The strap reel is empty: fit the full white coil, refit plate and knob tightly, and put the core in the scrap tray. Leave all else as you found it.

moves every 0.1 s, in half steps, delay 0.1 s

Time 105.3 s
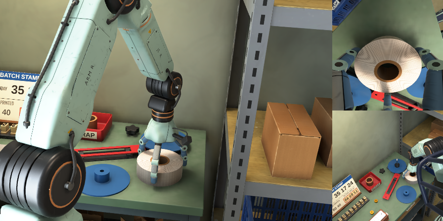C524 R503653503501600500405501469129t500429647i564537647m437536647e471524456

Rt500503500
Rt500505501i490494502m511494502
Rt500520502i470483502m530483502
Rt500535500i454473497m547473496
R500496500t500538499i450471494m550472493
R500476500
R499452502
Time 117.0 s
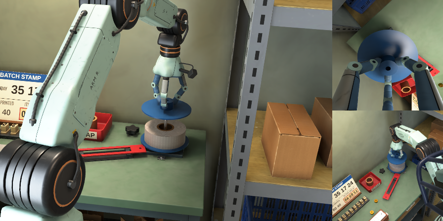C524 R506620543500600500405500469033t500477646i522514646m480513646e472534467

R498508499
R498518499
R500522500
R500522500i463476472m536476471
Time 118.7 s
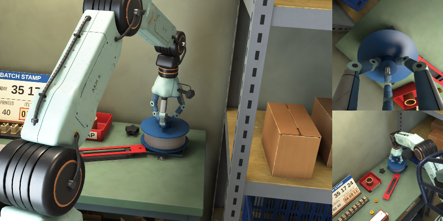C524 R506636543500600500405500470034t500476646i522513646m479512646e473539470

R502484501t500496500i503502500m496502500
R500462500500498500500t500488500i510506500m488506500
R490448505i511506500
R476448516t500493500i506503500m493504500
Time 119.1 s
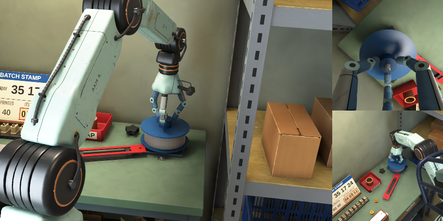C524 R506632543500600500405500469046t500469646i527516647m474515647e472537469

R454468533
R434492546
R423512553
R422526555
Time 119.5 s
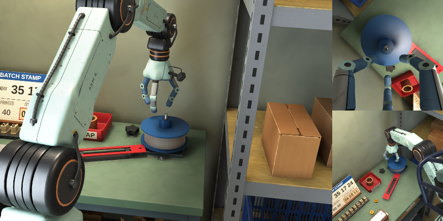C524 R497625550500600500405500469061t500462646i534519647m467519647e468538471

R430540549
R440550541
R461550525
R483540513
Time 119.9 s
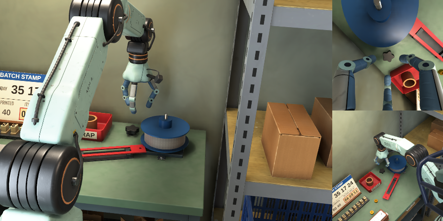C524 R481633560500600500405500469061t500462646i533519647m467519647e462546479

R495522504
hold
hold
hold
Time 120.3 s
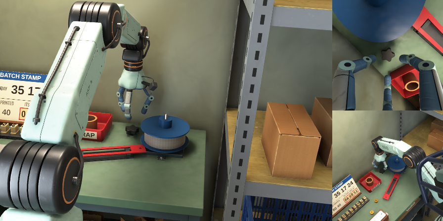C524 R479638562500600500405500469061t500462646i533519647m467519647e462549481

R501520498
R503542499
R502554501
R500556500
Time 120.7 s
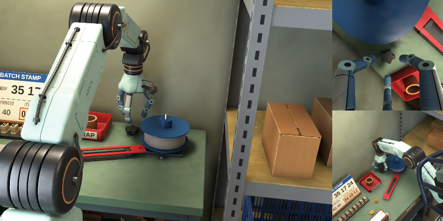C524 R479643562500600500405500469061t500462646i533519647m467519647e462550482

R498548499
R500534500
R500516500
hold
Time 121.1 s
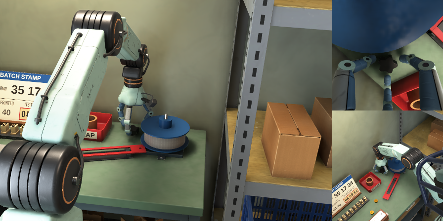C524 R479653562500600500405500469061t500462646i533519647m467519647e462555484

hold
Rt500504500i496497500m505497500
hold
Rt500504500i496498500
Rt500504500i496498500m505497500
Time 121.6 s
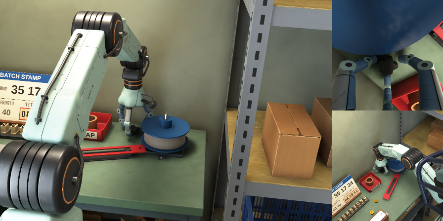C524 R479654562500600500405500469054t500465646i531517647m470517647e462555484

Rt500504500i496498500m505497500
Rt500504500i496498500m505497500
Rt500504500i496498500m505497500
Rt500504500i496498500m505497500
